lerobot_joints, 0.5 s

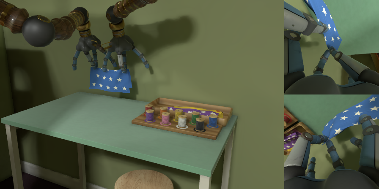R joints 36 87 -106 96 66 -65 48, 793 -151 995, 33 0 -94, 89 32 32, 0, tips 0 -31 177, 115 0 177, 1 -13 172, -115 0 177. L joints -65 60 79 95 -52 -83 -4, 770 32 990, 34 0 -94, -89 -32 -32, 0, tips 0 0 179, 116 0 177, 1 -18 180, -115 0 177. Torso joints 439. Base. Camera -409 -848 1232, 86 43 -27, 45 -89 0
{"right_j1.pos": 36.4, "right_j2.pos": 86.9, "right_j3.pos": -106.4, "right_j4.pos": 96.0, "right_j5.pos": 66.1, "right_j6.pos": -65.3, "right_j7.pos": 48.3, "right_grip.pos": 0, "right_thumb_x.pos": 0.0, "right_thumb_y.pos": -31.2, "right_thumb_z.pos": 176.6, "right_index_x.pos": 115.1, "right_index_y.pos": -0.1, "right_index_z.pos": 177.1, "right_middle_x.pos": 0.5, "right_middle_y.pos": -12.7, "right_middle_z.pos": 172.1, "right_ring_x.pos": -115.2, "right_ring_y.pos": 0.0, "right_ring_z.pos": 177.0, "left_j1.pos": -65.2, "left_j2.pos": 59.5, "left_j3.pos": 79.3, "left_j4.pos": 94.8, "left_j5.pos": -52.0, "left_j6.pos": -83.4, "left_j7.pos": -4.1, "left_grip.pos": 0, "left_thumb_x.pos": 0.0, "left_thumb_y.pos": 0.2, "left_thumb_z.pos": 179.3, "left_index_x.pos": 115.6, "left_index_y.pos": 0.0, "left_index_z.pos": 176.8, "left_middle_x.pos": 0.7, "left_middle_y.pos": -18.1, "left_middle_z.pos": 180.2, "left_ring_x.pos": -115.2, "left_ring_y.pos": 0.0, "left_ring_z.pos": 177.0, "t1.pos": 439.4, "forward.pos": 0.0, "left.pos": 0.0, "turn_left.pos": 0.0}

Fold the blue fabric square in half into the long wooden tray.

{"right_j1.pos": 38.7, "right_j2.pos": 87.5, "right_j3.pos": -106.6, "right_j4.pos": 97.0, "right_j5.pos": 65.8, "right_j6.pos": -64.9, "right_j7.pos": 47.2, "right_grip.pos": 0, "right_thumb_x.pos": 0.0, "right_thumb_y.pos": -24.6, "right_thumb_z.pos": 173.9, "right_index_x.pos": 116.0, "right_index_y.pos": -0.1, "right_index_z.pos": 176.9, "right_middle_x.pos": 0.4, "right_middle_y.pos": -17.0, "right_middle_z.pos": 169.2, "right_ring_x.pos": -116.0, "right_ring_y.pos": 0.0, "right_ring_z.pos": 176.9, "left_j1.pos": -66.6, "left_j2.pos": 60.0, "left_j3.pos": 79.0, "left_j4.pos": 93.8, "left_j5.pos": -52.6, "left_j6.pos": -82.7, "left_j7.pos": -1.9, "left_grip.pos": 0, "left_thumb_x.pos": 0.0, "left_thumb_y.pos": -12.0, "left_thumb_z.pos": 172.8, "left_index_x.pos": 115.7, "left_index_y.pos": 0.0, "left_index_z.pos": 176.9, "left_middle_x.pos": 0.4, "left_middle_y.pos": 2.9, "left_middle_z.pos": 168.0, "left_ring_x.pos": -116.1, "left_ring_y.pos": 0.0, "left_ring_z.pos": 176.8, "t1.pos": 437.9, "forward.pos": 0.0, "left.pos": 0.0, "turn_left.pos": 0.0}
